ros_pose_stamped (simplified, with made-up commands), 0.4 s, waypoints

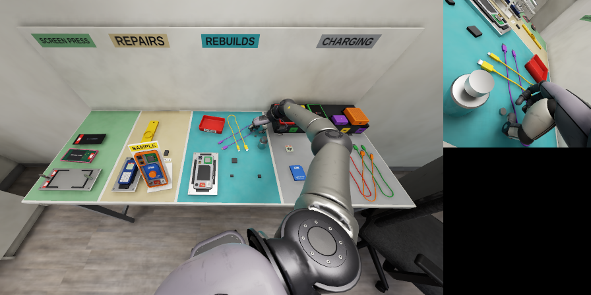R 538 -384 28, 0 0 -100, 54 84 0, 10, tips 15 24 91, 15 55 92, 5 37 62, -8 34 55. Base. Head -21 55. Camera 119 -28 627, 54 -20 -82, -35 -94 0
pose: {position: {x: 0.5376, y: -0.3839, z: 0.0276}, orientation: {x: -0.279, y: -0.960, z: -0.002, w: 0.002}}
gripper: {position: 0.0099}
thumb: {thumb_x: 0.0149, thumb_y: 0.0235, thumb_z: 0.0906}
index: {index_x: 0.0146, index_y: 0.0553, index_z: 0.0915}
middle: {middle_x: 0.0052, middle_y: 0.0367, middle_z: 0.0620}
ring: {ring_x: -0.0081, ring_y: 0.0335, ring_z: 0.0550}
base: {forward: 0.0000, left: 0.0000, turn_left: 0.000}
head: {pan: -0.362, tilt: 0.958}

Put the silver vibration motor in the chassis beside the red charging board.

pose: {position: {x: 0.5344, y: -0.3814, z: 0.0007}, orientation: {x: -0.279, y: -0.960, z: 0.000, w: 0.001}}
thumb: {thumb_x: 0.0150, thumb_y: 0.0235, thumb_z: 0.0906}
index: {index_x: 0.0146, index_y: 0.0547, index_z: 0.0914}
middle: {middle_x: 0.0052, middle_y: 0.0367, middle_z: 0.0614}
ring: {ring_x: -0.0081, ring_y: 0.0337, ring_z: 0.0550}
base: {forward: 0.0000, left: 0.0001, turn_left: 0.000}
